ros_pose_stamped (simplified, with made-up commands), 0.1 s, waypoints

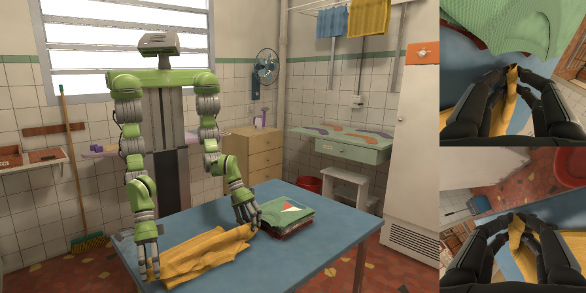R 665 -297 43, 56 -10 -83, -79 24 -56, 0, tips 19 -3 147, 18 12 148, -18 11 147, -18 -5 147. L 610 106 41, 56 10 -82, 77 32 56, 0, tips 19 8 147, 18 -7 148, -18 -8 148, -18 8 148. Base. Camera 1343 -435 599, -84 47 -26, 49 87 -2
right_pose: {position: {x: 0.6649, y: -0.2970, z: 0.0430}, orientation: {x: -0.577, y: 0.762, z: -0.218, w: 0.199}}
right_gripper: {position: 0.0000}
right_thumb: {thumb_x: 0.0189, thumb_y: -0.0029, thumb_z: 0.1471}
right_index: {index_x: 0.0184, index_y: 0.0124, index_z: 0.1477}
right_middle: {middle_x: -0.0184, middle_y: 0.0108, middle_z: 0.1465}
right_ring: {ring_x: -0.0184, ring_y: -0.0052, ring_z: 0.1470}
left_pose: {position: {x: 0.6098, y: 0.1061, z: 0.0412}, orientation: {x: 0.543, y: 0.785, z: 0.208, w: 0.211}}
left_gripper: {position: 0.0000}
left_thumb: {thumb_x: 0.0189, thumb_y: 0.0078, thumb_z: 0.1472}
left_index: {index_x: 0.0184, index_y: -0.0074, index_z: 0.1479}
left_middle: {middle_x: -0.0184, middle_y: -0.0083, middle_z: 0.1480}
left_ring: {ring_x: -0.0184, ring_y: 0.0076, ring_z: 0.1484}
base: {forward: 0.0000, left: 0.0000, turn_left: 0.000}

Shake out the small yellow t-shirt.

right_pose: {position: {x: 0.6833, y: -0.2954, z: 0.0416}, orientation: {x: -0.577, y: 0.761, z: -0.219, w: 0.200}}
right_thumb: {thumb_x: 0.0183, thumb_y: 0.0288, thumb_z: 0.1248}
right_index: {index_x: 0.0184, index_y: -0.0339, index_z: 0.1146}
right_middle: {middle_x: -0.0184, middle_y: -0.0323, middle_z: 0.1154}
right_ring: {ring_x: -0.0184, ring_y: 0.0373, ring_z: 0.1134}
left_pose: {position: {x: 0.6288, y: 0.1080, z: 0.0392}, orientation: {x: 0.543, y: 0.785, z: 0.208, w: 0.212}}
left_thumb: {thumb_x: 0.0184, thumb_y: -0.0251, thumb_z: 0.1256}
left_index: {index_x: 0.0184, index_y: 0.0369, index_z: 0.1129}
left_middle: {middle_x: -0.0184, middle_y: 0.0373, middle_z: 0.1131}
left_ring: {ring_x: -0.0184, ring_y: -0.0393, ring_z: 0.1122}
base: {forward: 0.0000, left: -0.0001, turn_left: 0.000}
